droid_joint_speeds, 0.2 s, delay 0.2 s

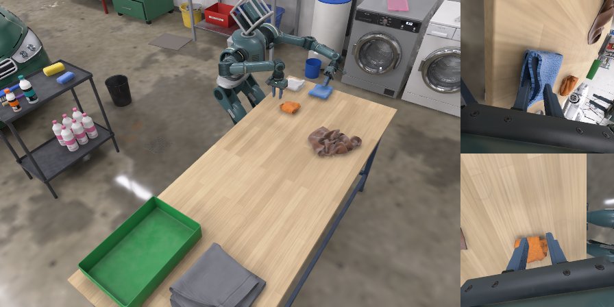R joints 131 55 -121 105 -68 88 -47, 432 -279 149, 1 0 -100, -100 -1 -1, 34. L joints 70 40 -67 71 118 -72 21, 565 135 39, 1 -77 -64, 0 -64 77, 24. Torso joints 264. Base. Camera 1280 -1814 1350, -45 56 -69, 80 60 -4

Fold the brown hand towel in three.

[0.00, 0.00, 0.00, 0.00, 0.00, 0.00, 0.00, 0.69, 0.01, 0.08, 0.04, -0.04, 0.02, -0.10, -0.07, 0.74, 0.000, 0.000, 0.000, 0.00]
